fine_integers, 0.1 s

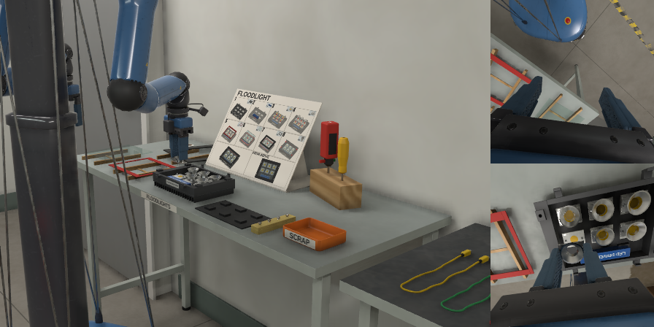R 260 -207 102, 0 0 -100, -50 -87 0, 36. L 250 207 183, 0 0 -100, 0 100 0, 94. Base. Camera -1382 -1039 557, 91 34 -26, 35 -94 0
26042,-20731,10181,30311,-8140,56,3642,24997,20704,18275,11,31396,52,9400,0,0,0

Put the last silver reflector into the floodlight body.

26130,-20585,10160,30293,-8136,45,2743,25104,20829,18212,13,31409,29,9400,0,0,0
